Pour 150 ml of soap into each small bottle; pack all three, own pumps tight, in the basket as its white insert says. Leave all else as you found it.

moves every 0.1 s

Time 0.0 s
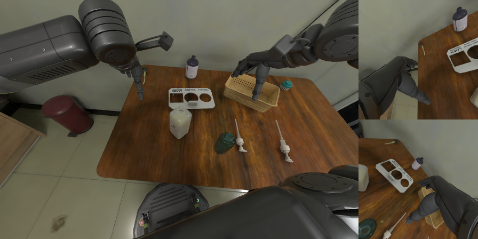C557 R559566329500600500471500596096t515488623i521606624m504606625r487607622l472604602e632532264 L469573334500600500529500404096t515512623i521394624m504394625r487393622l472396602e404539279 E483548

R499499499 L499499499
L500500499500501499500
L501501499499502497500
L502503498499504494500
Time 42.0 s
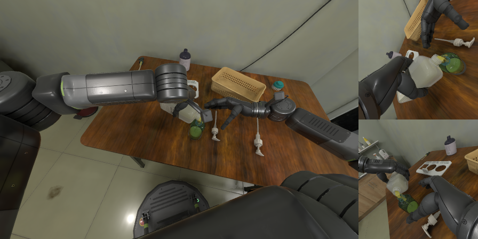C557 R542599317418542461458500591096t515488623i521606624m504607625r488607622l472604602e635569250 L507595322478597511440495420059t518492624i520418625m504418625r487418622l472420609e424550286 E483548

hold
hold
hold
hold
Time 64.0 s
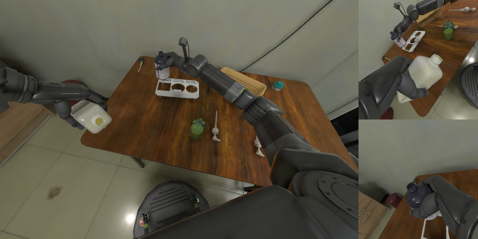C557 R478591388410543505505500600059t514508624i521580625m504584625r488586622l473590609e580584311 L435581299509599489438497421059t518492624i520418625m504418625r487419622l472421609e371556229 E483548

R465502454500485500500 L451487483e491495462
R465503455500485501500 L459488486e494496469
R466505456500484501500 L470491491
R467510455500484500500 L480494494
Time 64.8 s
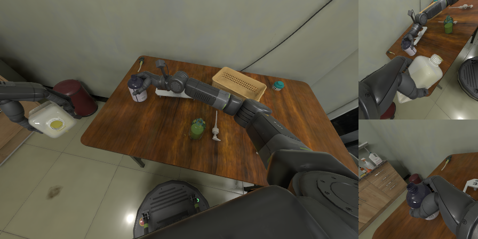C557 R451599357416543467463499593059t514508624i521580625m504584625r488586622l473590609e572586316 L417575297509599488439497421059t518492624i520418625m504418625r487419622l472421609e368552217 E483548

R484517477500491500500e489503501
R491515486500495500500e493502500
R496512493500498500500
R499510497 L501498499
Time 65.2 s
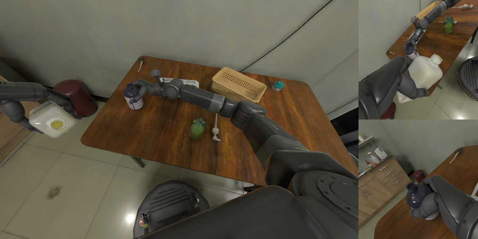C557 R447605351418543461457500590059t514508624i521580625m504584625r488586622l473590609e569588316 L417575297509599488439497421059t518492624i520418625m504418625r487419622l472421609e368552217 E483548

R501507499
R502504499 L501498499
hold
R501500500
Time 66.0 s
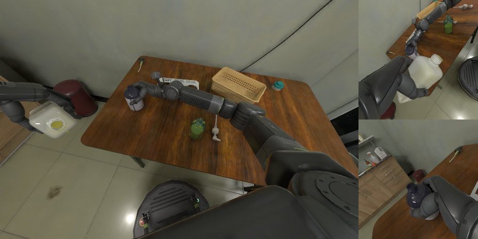C557 R448609348418542462458499591059t515508624i521580625m504583625r488586622l473590609e570591311 L418577293509599488438496421059t518492624i520418625m504418625r487419622l472421609e368554214 E483548

hold
L503498500
hold
hold
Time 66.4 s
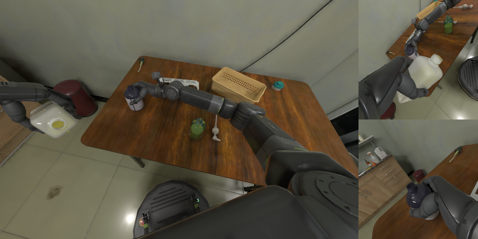C557 R448609348418543462458499591059t515508624i521580625m504583625r488586622l473590609e570591311 L418577294509599488438496421059t518492624i520418625m504418625r487419622l472421609e368554215 E483548

hold
Rt500512499i499492499m500495499
Rt500504500i500497500m500498500r500499500
Rt500499500i500501500m500501500r500501500
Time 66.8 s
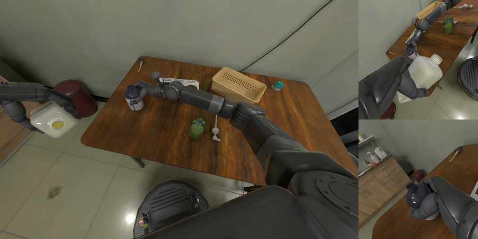C557 R448609348418543462458499591060t515507624i521580625m504584625r488586622l473590609e570591311 L418577294509599488438496421059t518492624i520418625m504418625r487419622l472421609e368554215 E483548

Rt500499500i500502500m500502500r500502500l500501499
Rt500499500i500502500m500502500r500503500l500502499
Rt500499500i500502500m500502500r500503500l500504499
Rt500495500i500507500m500505500r500505500l500504499
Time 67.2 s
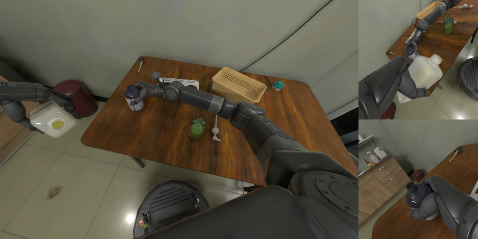C557 R448609348418543462458500591065t515505624i521583625m504586625r488589622l472593608e570591311 L418577293509599488438496421059t518492624i520418625m504418625r487419622l472421609e368554215 E483548

Rt500489500i500514500m500510500r500510500l500508497
Rt500485500i500518500m500515500r500514500l499511495
Rt500487499i500516499m500516500r500510500
Ri500509498r500508500
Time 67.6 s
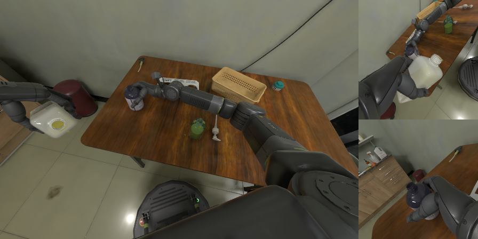C557 R448609348418543462458500591096t515489623i521604625m504604626r487603622l472602603e570591311 L418577293509599488438497421059t518492624i520418625m504418625r487419622l472421609e368554214 E483548

hold
Rl500502499
hold
hold
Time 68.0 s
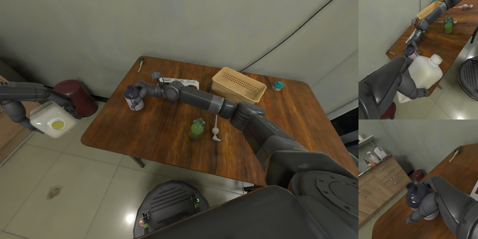C557 R448609348418543462458500591096t515488623i521601626m504606626r487607622l472604602e570591311 L418577293509599488438496421059t518492624i520418625m504418625r487419622l472421609e368554214 E483548

hold
hold
hold
hold
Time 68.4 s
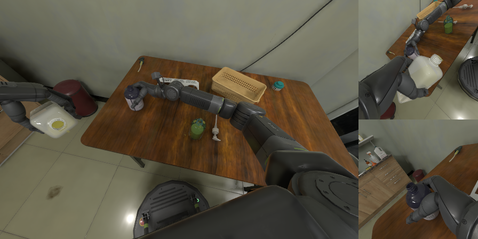C557 R448609348418543462458500591096t515487623i521601626m504606626r487607622l472604602e570591311 L418577293509599488438496421059t518492624i520418625m504418625r487419622l472421609e368554214 E483548

hold
hold
hold
hold
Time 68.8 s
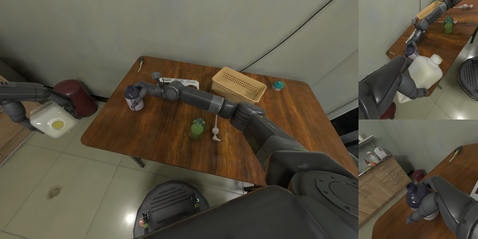C557 R448609348418543462458500591096t515487623i521601626m504606626r487607622l472604602e570591311 L418577293509599488438496421059t518492624i520418625m504418625r487419622l472421609e368554214 E483548

hold
R503498500
R507496502
R512493504
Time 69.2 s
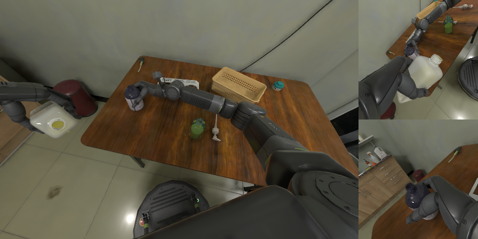C557 R448606352418543462457500590096t515487623i521601626m504606626r487607622l472604602e569589315 L417575297509599488439496421059t518492624i520418625m504418625r487419622l472421609e368552218 E483548

R517489506
R522487508
R526486511
R527485511
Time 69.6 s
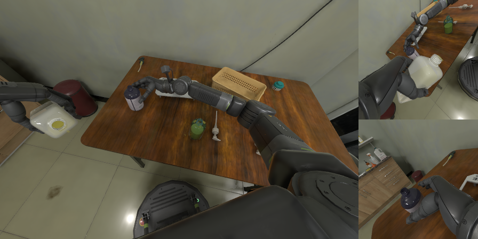C557 R458604352418543462458500591096t515487623i521601626m504606626r487607622l472604602e576588311 L418577293509599488438497421059t518492624i520418625m504418625r487419622l472421609e368554214 E483548

R526485511
R522488509
R516491506
R511494503
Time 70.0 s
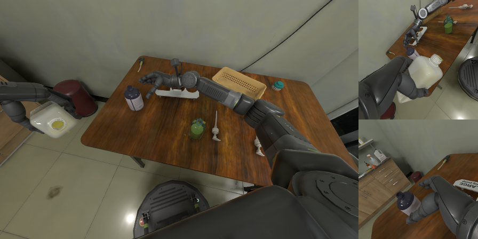C557 R466599356418543462458500591096t515487623i521601626m504606626r487607622l472604602e582586310 L418577293509599488438496421059t518492624i520418625m504418625r487419622l472421609e368554214 E483548

R506496501
hold
hold
hold
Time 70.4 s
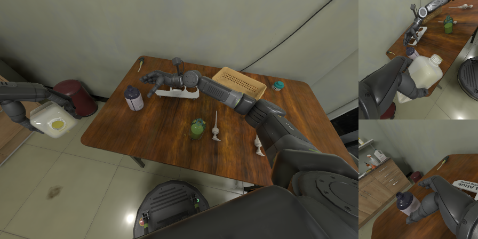C557 R467599356418543462458500591096t515487623i521601626m504606626r487607622l472604602e583586310 L418577293509599488438496421059t518492624i520418625m504418625r487419622l472421609e368554214 E483548

hold
R501499500
R502500501
hold
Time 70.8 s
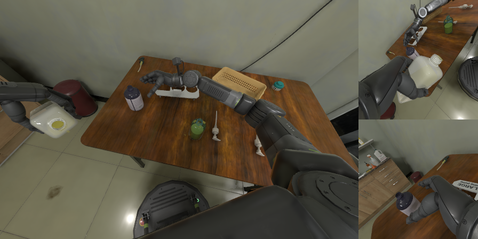C557 R467599357418543462458500591096t515487623i521601626m504606626r487607622l472604602e583586310 L418577293509599488438496421059t518492624i520418625m504418625r487419622l472421609e368554214 E483548

hold
hold
L502499505500499500500
L503501513499498499500
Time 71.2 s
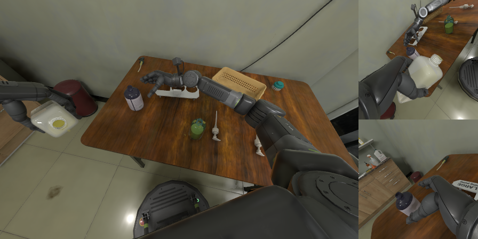C557 R467599357418543462458500591096t515487623i521601626m504606626r487607622l472604602e583586310 L418577295510599488439497421059t518492624i520418625m504418625r487419622l472421609e368554215 E483548

R501499500 L505504526499497498500
L507507536499496497500
L508509546498494496500
L509510552498494496500
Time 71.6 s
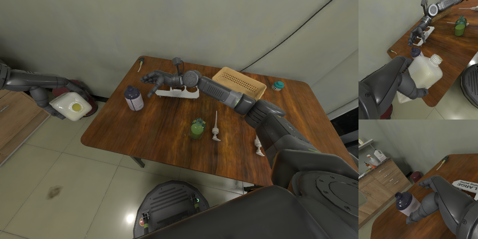C557 R467600357418543462458500591096t515487623i521601626m504606626r487607622l472604602e582586310 L421581310516598486444497417059t518492624i520418625m503418625r487419622l472421609e371556227 E483548

L509511556498493496500e516505546
L510511557499493496500e520504547
L509510557499493496500e523504546
L510510557499493496500e527504546
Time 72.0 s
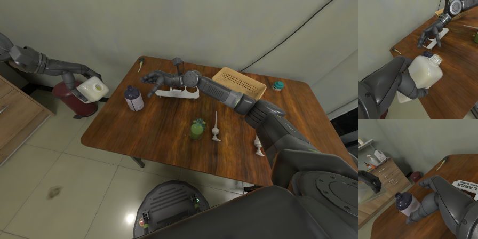C557 R467600357418543462458500591096t515487623i521601626m504606626r487607622l472604602e583586309 L425586333523596485452498413059t518492624i520418625m503418625r487419622l472421609e378559246 E483548

L509511555498493496500e529503544
L509509553499493497500e532500542
L507507544501495501500
L507502533503496506500
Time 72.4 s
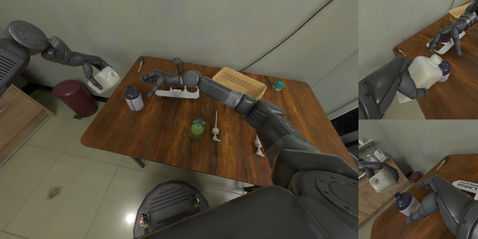C557 R467600356418543462458500591096t515487623i521601626m504606626r487607622l472604602e583586309 L428590353527595485458497409059t518492624i520418625m503418625r487419622l472421609e390559262 E483548

L506499519505497511500
L505495509507498515500
L504492502507499517500
L505491499507500518500
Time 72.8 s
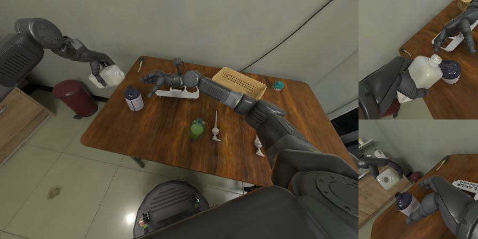C557 R467600356418543462458500591096t515487623i521601626m504606626r487607622l472604602e583586309 L429590357507599493461496408059t518492624i520418625m504418625r487419622l472421609e393556266 E483548

L506491497507500517500
L505492497506500515500
L503493497504500511500
L503495498502500507500
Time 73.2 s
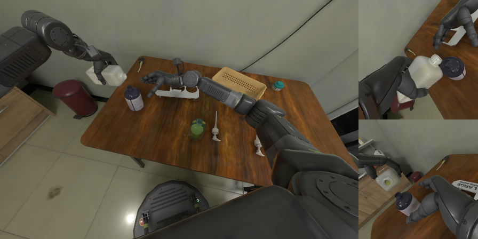C557 R467600356418543462458500591096t515487623i521601626m504606626r487607622l472604602e582586309 L430588357489599500462496408059t518492624i520418625m504418625r487419622l472421609e392552265 E483548

L502496498501500504500
hold
hold
hold
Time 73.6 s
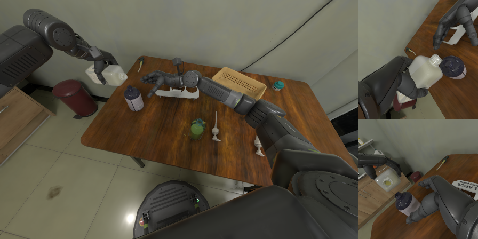C557 R467600356418543462458500591096t515487623i521601626m504606626r487607622l472604602e582586309 L430587357486599500462495408059t518492624i520418625m504418625r487419622l472421609e392551266 E483548

hold
hold
hold
hold
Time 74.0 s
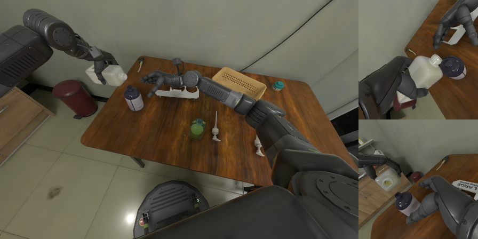C557 R467600356418543462458500591096t515487623i521601626m504606626r487607622l472604602e582586309 L430587357486599500462495408059t518492624i520418625m504418625r487419622l472421609e392551266 E483548

L499498498
hold
hold
L501497499
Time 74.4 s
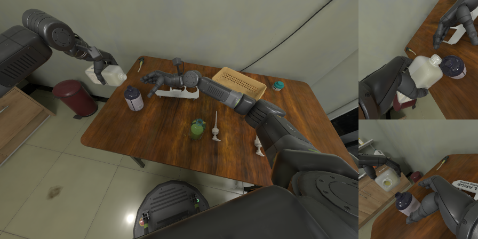C557 R467600356418543462458500591096t515487623i521601626m504606626r487607622l472604602e582586309 L430587357486599500462495408059t518492624i520418625m504418625r487419622l472421609e392551265 E483548

hold
L501498499
L501500499500501501500
L502502499500501502500
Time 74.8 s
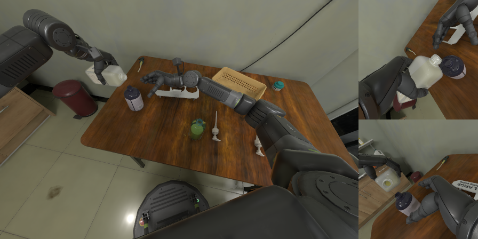C557 R467600356418543462458500591096t515487623i521601626m504606626r487607622l472604602e582586309 L430588357486599500462495408059t518492624i520418625m504418625r487419622l472421609e392551265 E483548

L502504499500501503500
L502505498500501504500
L502505498500501504500e502498502
L502503498500501504500
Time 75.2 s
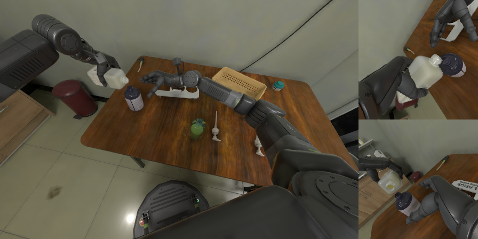C557 R467600356418543462458500591096t515487623i521601626m504606626r487607622l472604602e582586309 L430591356481598500461493408059t518492624i520418625m504418625r487419622l472421609e393552266 E483548

L502501499501501503500
L501500499501500503500
L500499499501500503500
L500498498501500503500
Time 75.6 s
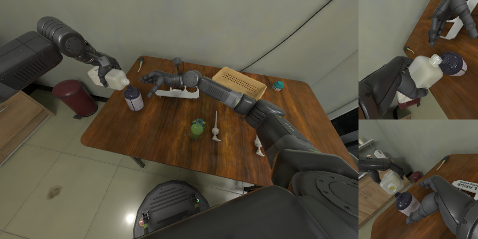C557 R467600356418543462458500591096t515487623i521601626m504606626r487607622l472604602e582586309 L431591356477597501461492408059t518492624i520418625m504418625r487419622l472421609e393551266 E483548

L501499498
L501499499501500502500
L501499499501500502500
L501498499501500502500
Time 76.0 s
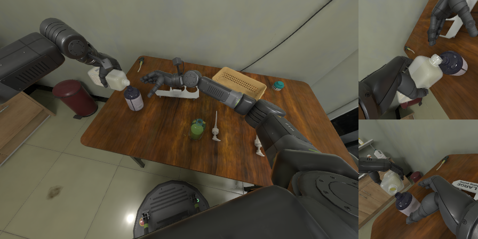C557 R467600356418543462458500591096t515487623i521601626m504606626r487607622l472604602e582586309 L431592356474597502461492408059t518492624i520418625m504418625r487419622l472421609e393551266 E483548

hold
hold
hold
hold
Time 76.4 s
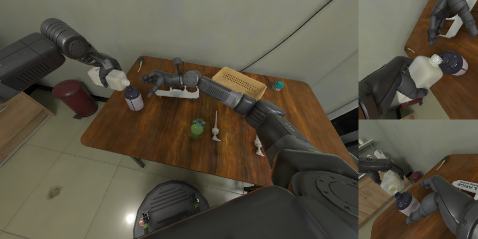C557 R467600356418543462458500591096t515487623i521601626m504606626r487607622l472604602e582586309 L431592356474596503461492408059t518492624i520418625m504418625r487419622l472421609e393551266 E483548

hold
hold
hold
hold
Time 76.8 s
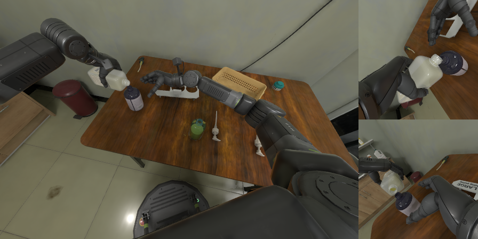C557 R467600356418543462458500591096t515487623i521601626m504606626r487607622l472604602e582586309 L431592356474596503461492408059t518492624i520418625m504418625r487419622l472421609e393551266 E483548

hold
hold
hold
hold
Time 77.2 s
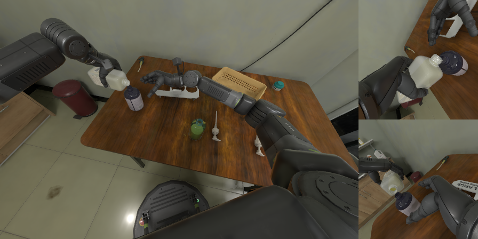C557 R467600356418543462458500591096t515487623i521601626m504606626r487607622l472604602e582586309 L431592356474596503461492408059t518492624i520418625m504418625r487419622l472421609e393551266 E483548

L500498498
hold
L500498498501500501500
L500498499
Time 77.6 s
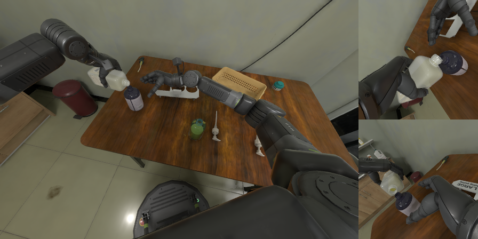C557 R467600356418543462458500591096t515487623i521601626m504606626r487607622l472604602e582586309 L431592356473596503461492408059t518492624i520418625m504418625r487419622l472421609e393551266 E483548

hold
L500498499
hold
hold
